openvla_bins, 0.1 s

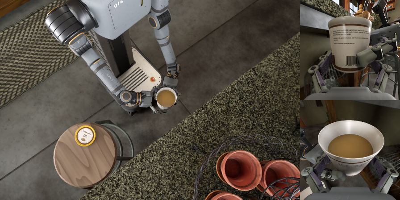R 86 3 1135, 93 6 36, 3 97 -25, 106. L 83 3 1139, -26 81 -52, -96 -26 6, 94. Camera 1848, 0 -24 -97

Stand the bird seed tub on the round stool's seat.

128 128 128 128 128 128 255 128 128 128 128 128 128 204
